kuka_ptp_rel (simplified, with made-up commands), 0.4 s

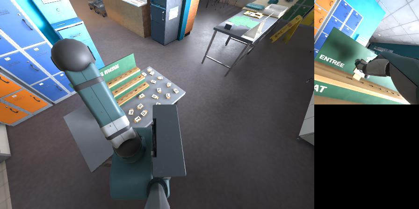R joints 58 31 134 -58 12, 369 -454 215, 42 -44 -80, 29 -77 57, 0, tips 58 58 108, 21 42 63, 6 47 118. Torso joints 710. Base. Head -91 58. Camera -61 104 828, -1 -54 -84, -100 2 0

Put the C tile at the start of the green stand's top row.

PTP_REL {A1 -1.00, A2 2.43, A3 -2.10, A4 -1.97, A5 -1.74}
